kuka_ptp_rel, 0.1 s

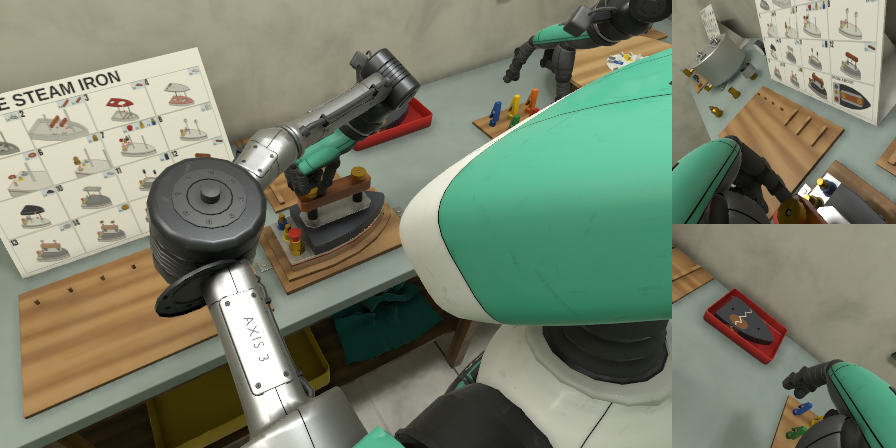R joints 99 112 -57 130 91 -80 32, 381 -420 242, 1 0 -100, 98 -20 1, 96, tips 15 -12 123, 24 106 124, 6 106 125, -10 40 66, -21 39 59. L joints 119 -4 -99 76 80 -114 133, 518 -51 150, 2 5 -100, -49 -87 -5, 10, tips 16 -29 124, 15 -65 125, 6 -44 71, -10 -40 63, -21 -39 57. Torso joints 173. Base. Camera 73 240 655, 53 -40 -75, -63 -78 -2

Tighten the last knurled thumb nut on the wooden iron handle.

R: PTP_REL {A1 -0.24, A2 0.09, A3 -0.50, A4 0.02, A5 -0.26, A6 0.47, A7 -0.04}
L: PTP_REL {A1 1.33, A2 3.01, A3 -1.11, A4 5.21, A5 -1.73, A6 5.68, A7 -5.63}
L: GRIP(0.0)
L: SET_little({little_x -0.9, little_y 0.0, little_z -0.5})
SET_torso({t1 1.9})
